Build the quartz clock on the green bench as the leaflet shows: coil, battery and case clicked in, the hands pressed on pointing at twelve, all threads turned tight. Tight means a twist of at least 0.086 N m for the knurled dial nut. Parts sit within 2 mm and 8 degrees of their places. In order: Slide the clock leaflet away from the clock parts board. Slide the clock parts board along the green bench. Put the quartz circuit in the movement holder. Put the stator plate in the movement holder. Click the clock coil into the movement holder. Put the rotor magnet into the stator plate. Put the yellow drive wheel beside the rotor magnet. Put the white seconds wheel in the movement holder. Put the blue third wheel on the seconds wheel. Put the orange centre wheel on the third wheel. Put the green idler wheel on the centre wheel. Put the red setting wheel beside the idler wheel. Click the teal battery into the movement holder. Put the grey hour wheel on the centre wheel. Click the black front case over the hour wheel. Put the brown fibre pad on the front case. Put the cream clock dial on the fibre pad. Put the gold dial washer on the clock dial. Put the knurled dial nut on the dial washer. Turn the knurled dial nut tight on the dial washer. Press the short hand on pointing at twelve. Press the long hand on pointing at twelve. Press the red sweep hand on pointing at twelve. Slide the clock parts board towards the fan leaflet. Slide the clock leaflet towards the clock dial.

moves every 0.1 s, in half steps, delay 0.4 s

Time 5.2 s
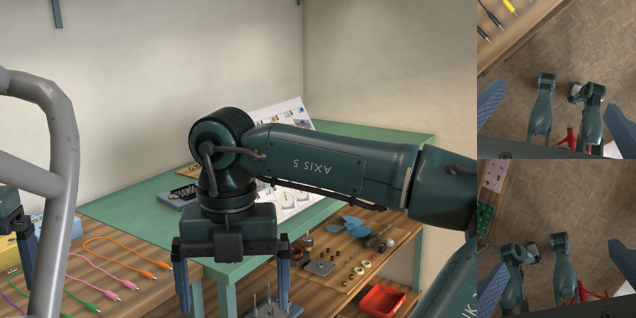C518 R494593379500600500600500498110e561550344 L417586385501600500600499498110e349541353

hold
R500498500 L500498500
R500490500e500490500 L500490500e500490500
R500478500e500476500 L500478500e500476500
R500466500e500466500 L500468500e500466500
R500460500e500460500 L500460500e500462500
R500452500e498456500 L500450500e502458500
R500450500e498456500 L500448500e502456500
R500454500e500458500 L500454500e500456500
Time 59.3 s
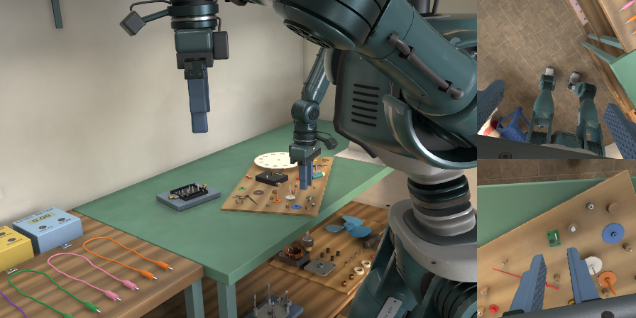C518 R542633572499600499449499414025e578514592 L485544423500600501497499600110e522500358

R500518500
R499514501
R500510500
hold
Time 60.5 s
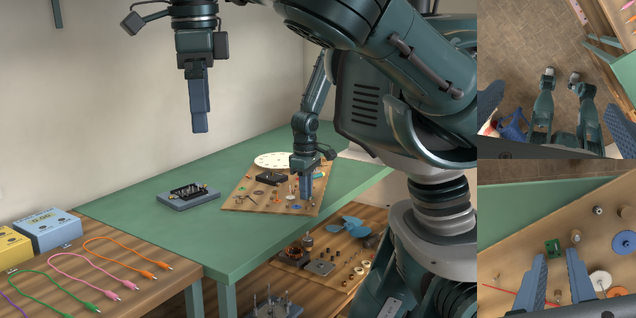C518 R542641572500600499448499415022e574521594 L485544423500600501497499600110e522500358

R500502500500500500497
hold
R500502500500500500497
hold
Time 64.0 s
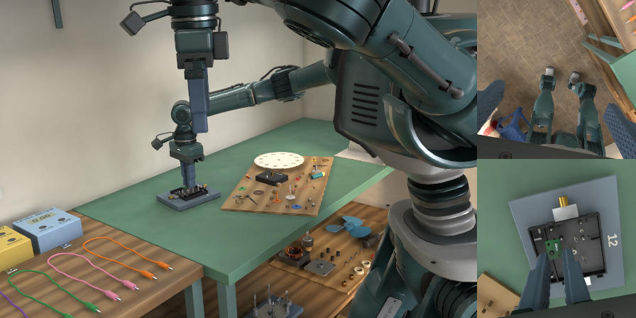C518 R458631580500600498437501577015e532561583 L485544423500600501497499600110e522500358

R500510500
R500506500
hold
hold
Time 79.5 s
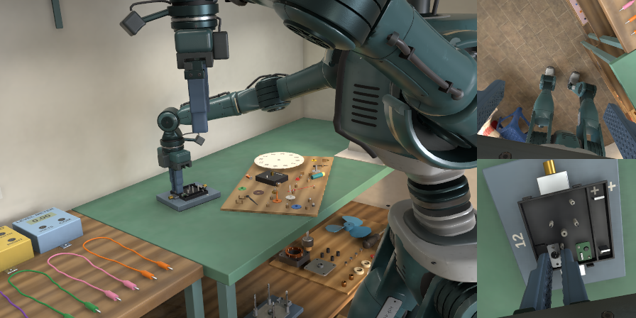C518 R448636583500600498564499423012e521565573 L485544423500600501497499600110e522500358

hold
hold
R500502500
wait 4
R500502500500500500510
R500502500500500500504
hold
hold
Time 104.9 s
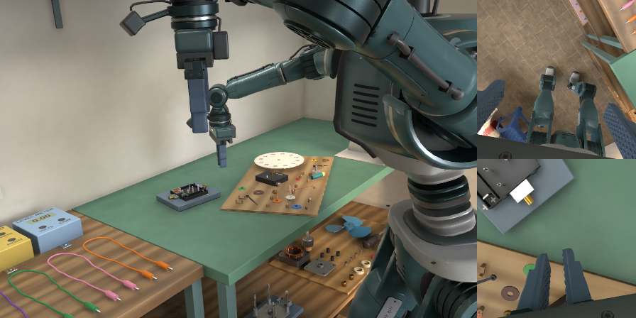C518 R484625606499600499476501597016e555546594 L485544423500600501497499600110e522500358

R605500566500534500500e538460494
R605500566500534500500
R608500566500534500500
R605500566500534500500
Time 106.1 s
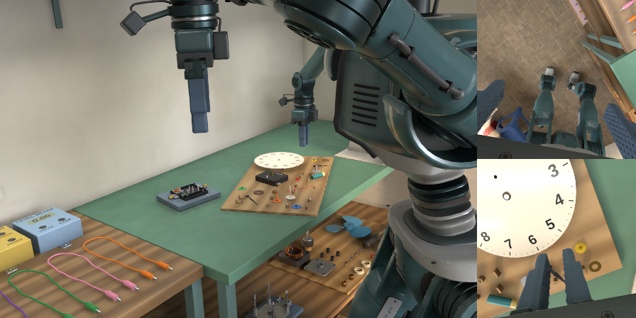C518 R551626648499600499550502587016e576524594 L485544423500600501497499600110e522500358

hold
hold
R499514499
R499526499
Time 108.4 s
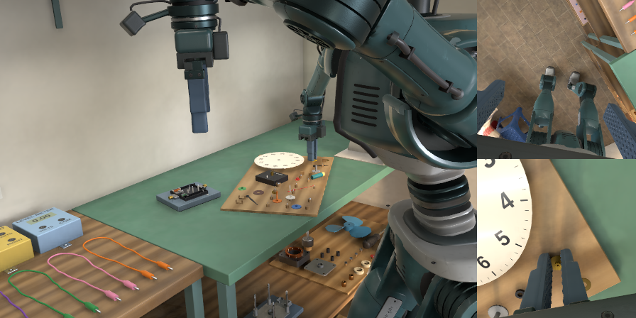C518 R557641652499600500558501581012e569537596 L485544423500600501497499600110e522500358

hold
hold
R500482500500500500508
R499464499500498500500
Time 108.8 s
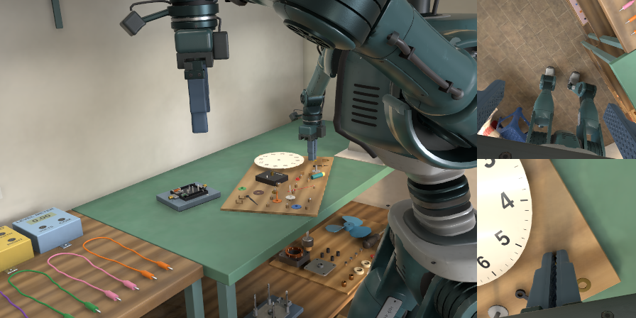C518 R557641652499600500558501581004e569537596 L485544423500600501497499600110e522500358

R494444495499492501500
R482436487499484501500
R453446468499476499500e532456491
R421466450499470499500
R401484439500468500500
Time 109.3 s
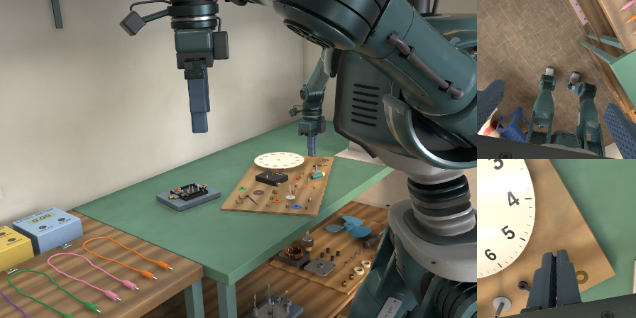C518 R557636651499600499557501582004e571534596 L485544423500600501497499600110e522500358

R396496433500466500500
R395500431499466501500
R392502431499464501500
R392502431500464500500
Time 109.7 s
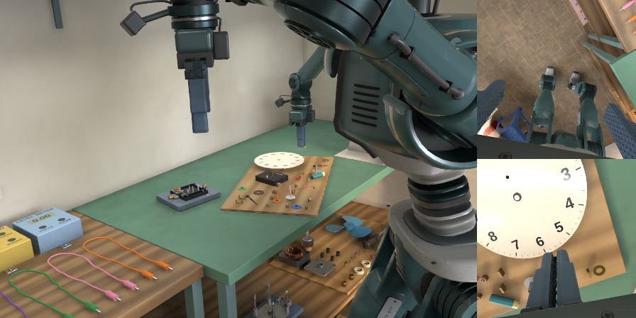C518 R544625643500600499540501592004e577525594 L485544423500600501497499600110e522500358

R395500431500466500500
R395500431499466501500
R392502431499466501500
R392502431500464500500
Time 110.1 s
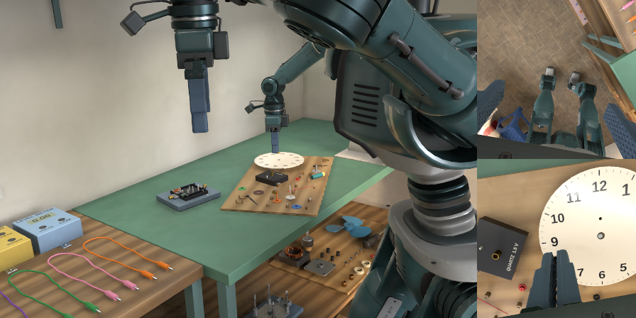C518 R521625628500600499514501599004e573525595 L485544423500600501497499600110e522500358

R394500433500464500500
R394500433500466500500
R395500431500466500500
R395500431500466500500e414548470
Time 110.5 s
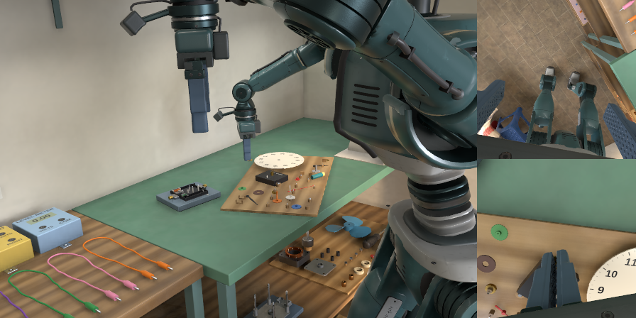C518 R498625613500600499488501599004e565535596 L485544423500600501497499600110e522500358

R395500431501466501500e410542462
R401502437501468501500e412538454
R415510444500470500500
R434524459499476501500
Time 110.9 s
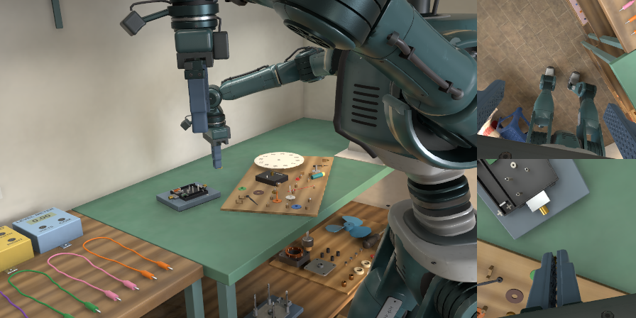C518 R478625600500600498465502594004e550549593 L485544423500600501497499600110e522500358

R458538472500482503500
R480538487501488501500
R494530497
R500516500
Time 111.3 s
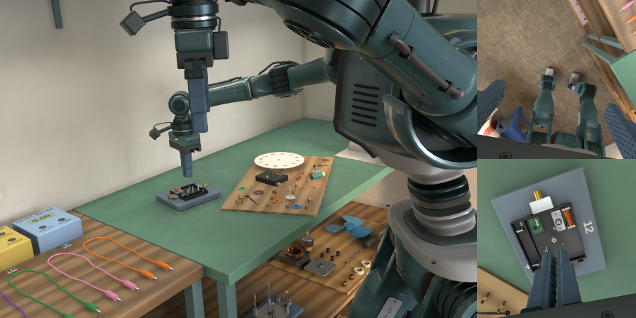C518 R455626585500600498442502581004e530558583 L485544423500600501497499600110e522500358

hold
R501500501
hold
hold
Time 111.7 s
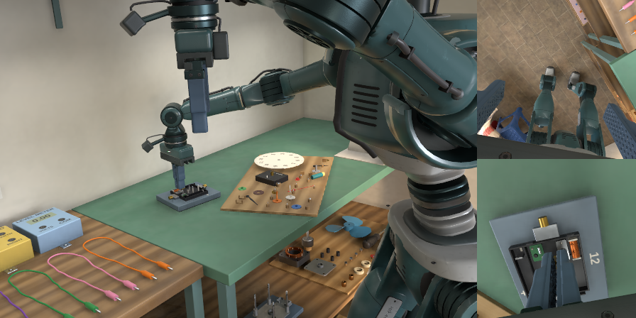C518 R451633582500600499436501577004e524562577 L485544423500600501497499600110e522500358

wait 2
R500502500
hold
R501504499
hold
R500502500
hold
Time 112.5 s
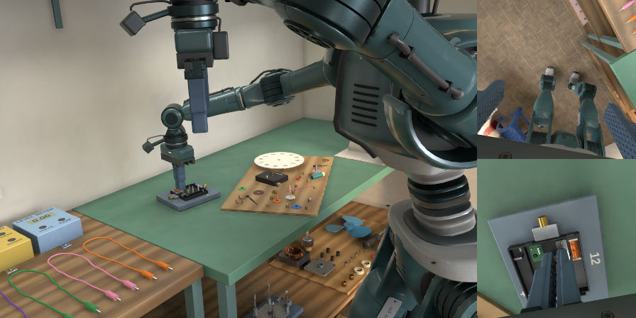C518 R451633583500600499436501577004e524562577 L485544423500600501497499600110e522500358

hold
hold
R500502500
R499502501
hold
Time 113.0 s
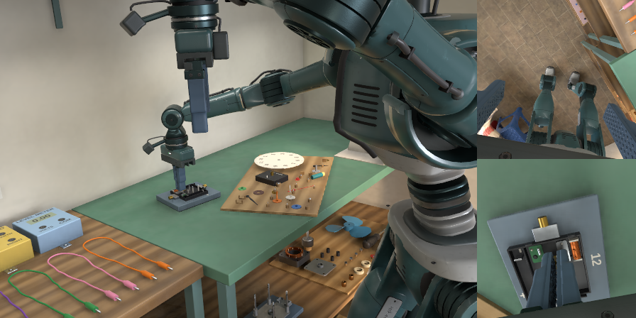C518 R451634582500600499436501577004e524562577 L485544423500600501497499600110e522500358

R500500500
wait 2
R501502499
hold
R500502500
R500504500
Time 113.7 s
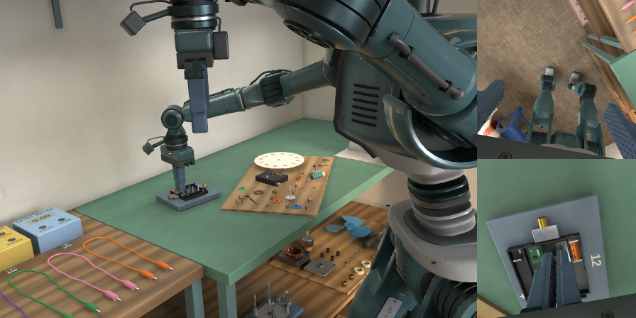C518 R451634582500600499436501577004e524562577 L485544423500600501497499600110e522500358

R500504500
hold
R500502500
hold
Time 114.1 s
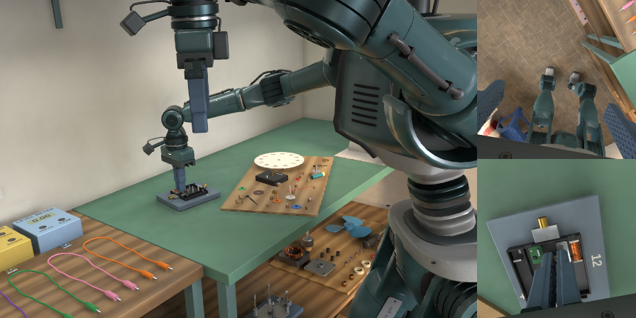C518 R451635582500600499436501577004e524562577 L485544423500600501497499600110e522500358

hold
R500500500500500500510
R500500500500500500506
hold
hold
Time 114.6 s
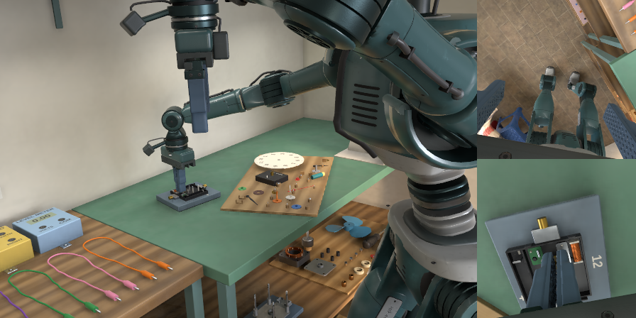C518 R451635582500600499436501577004e524563577 L485544423500600501497499600110e522500358

hold
hold
R500484500
R500466500
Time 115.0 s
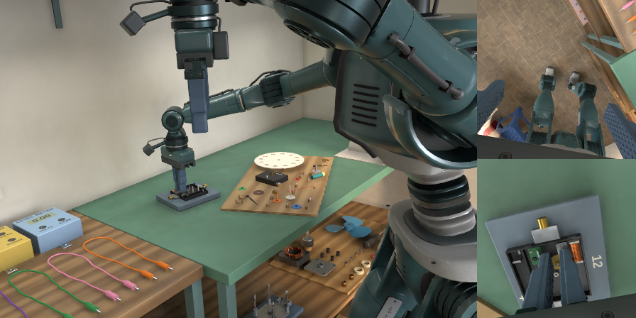C518 R451635582500600499436501577009e524563577 L485544423500600501497499600110e522500358

R506448500500494500503
R518438498500488500500
R546444491499484499500
R577458484499480499500
R602476480500478500500
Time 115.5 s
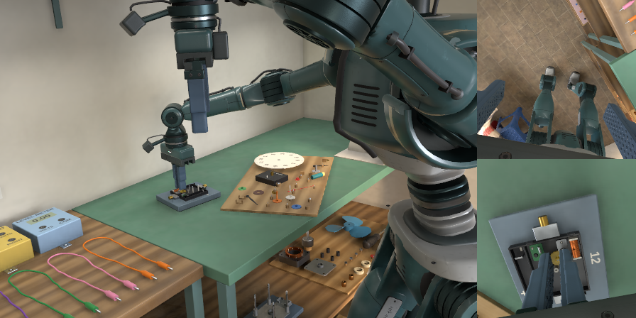C518 R451633582500600499436501577009e525561578 L485544423500600501497499600110e522500358

R616492476500478500500
R621500475499478499500
R621502475499476499500
R619502473499476499500
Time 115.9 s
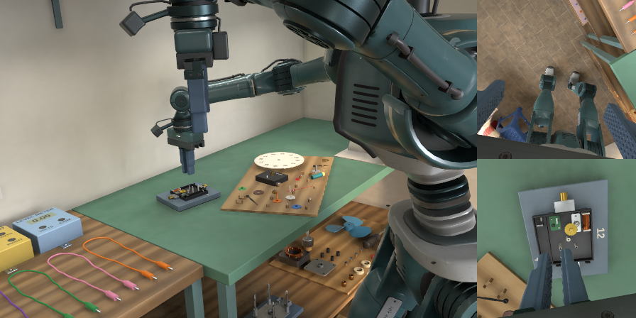C518 R461620581500600499427501569012e535555586 L485544423500600501497499600110e522500358

R619502473499478499500
R621502475499478499500e578424501
R619500476499476499500
R611502477497478500500
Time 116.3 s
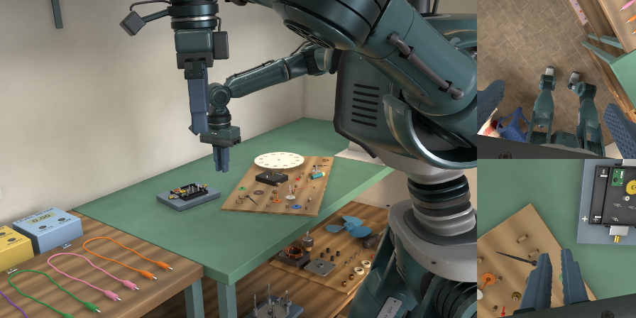C518 R483619576500600500418500557012e556543595 L485544423500600501497499600110e522500358

R598508479499482499500
R574520484499484499500
R550532489499488499500
R527534495499492499500
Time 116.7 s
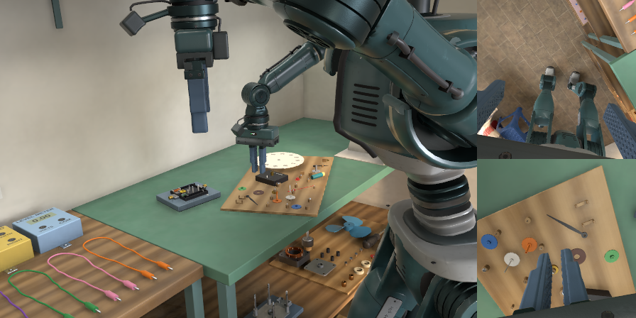C518 R512619570500600500408500540012e573527595 L485544423500600501497499600110e522500358

R510528498
R503516500501498499500
hold
R500500500
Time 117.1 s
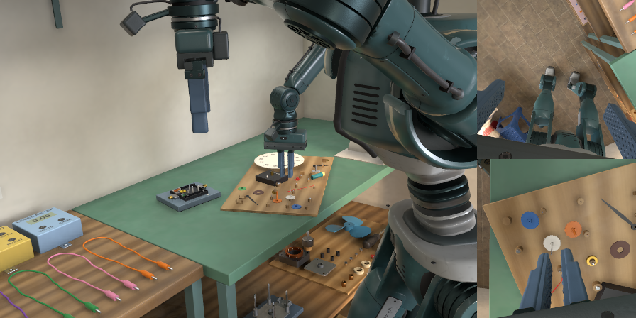C518 R529623567500600499404500529012e579518592 L485544423500600501497499600110e522500358

hold
hold
hold
R499514501
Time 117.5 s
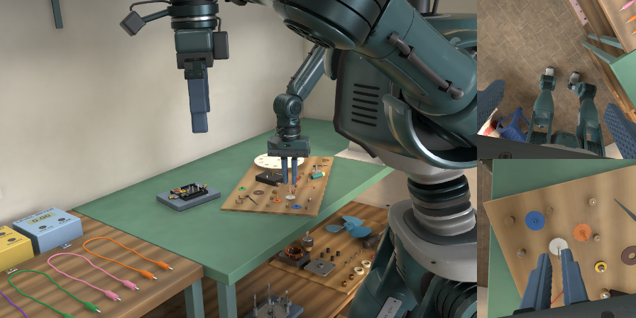C518 R530627566500600499404501527012e577520593 L485544423500600501497499600110e522500358

R499528501
R500530500
R500524500
R500518500
R500514500
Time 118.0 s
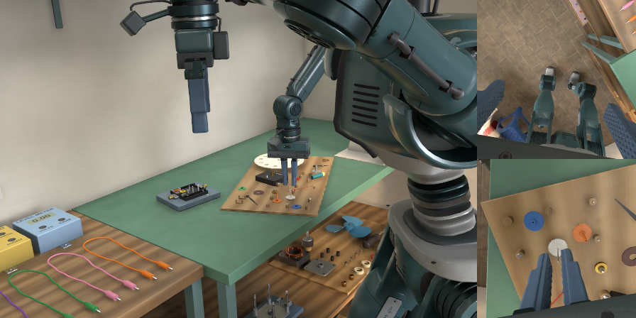C518 R530629566501600499404501527012e577520593 L485544423500600501497499600110e522500358

R500510500
hold
hold
R500500500499500501497
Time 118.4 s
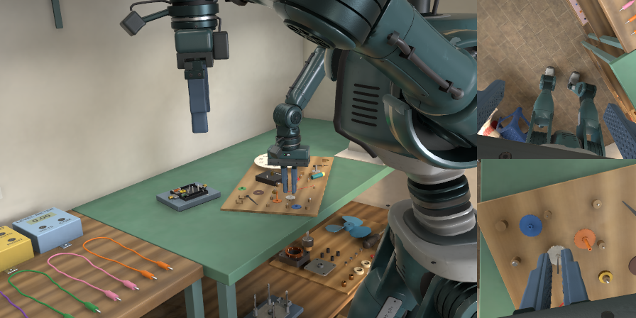C518 R530634566501600499404501527012e574524594 L485544423500600501497499600110e522500358

hold
hold
R500500500500500500497
hold
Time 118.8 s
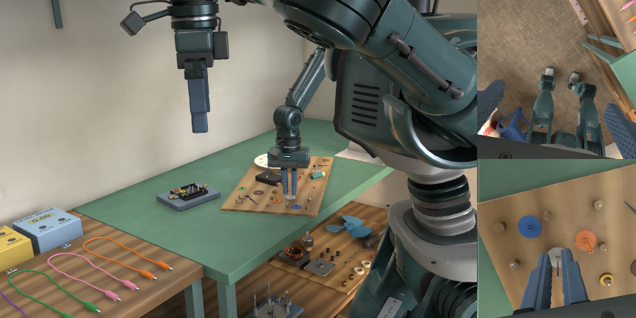C518 R530635566500600499404501527012e573525595 L485544423500600501497499600110e522500358

R500500500500500500497
hold
hold
hold
